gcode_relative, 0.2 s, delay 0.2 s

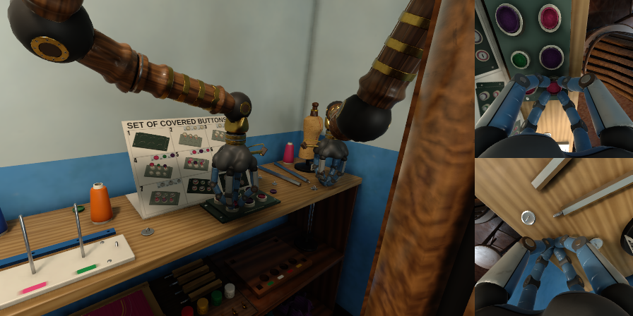R 572 -499 22, 0 0 -100, 26 -96 0, 7, tips 0 -13 179, 15 0 179, 0 14 180, -15 0 180. L 516 -41 46, 0 0 -100, -62 -79 0, 28, tips 0 24 179, 24 0 178, 0 -24 179, -24 0 179. Base. Camera -100 281 392, 84 -45 -29, -46 -89 4

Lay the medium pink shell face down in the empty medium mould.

T1 G91 G1 X0.0 Y0.0 Z0.0 A0.0 B0.0 C0.0 S0.0
T2 G91 G1 X0.3 Y0.2 Z-1.7 A0.0 B0.0 C0.0 S13.1
